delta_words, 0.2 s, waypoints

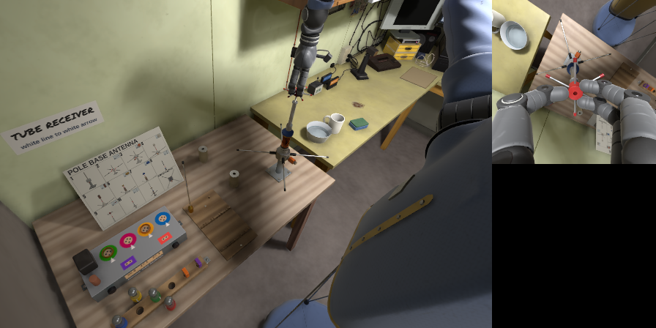R 229 545 872, 0 100 -3, -36 -3 -93, 14, tips 0 -20 158, 15 18 160, -15 16 160. Base. Camera 1837, 5 74 67, 100 -6 0

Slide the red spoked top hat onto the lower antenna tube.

R down 2 tipaway 0 close 13t500504499i500493496m500496498 B500500501
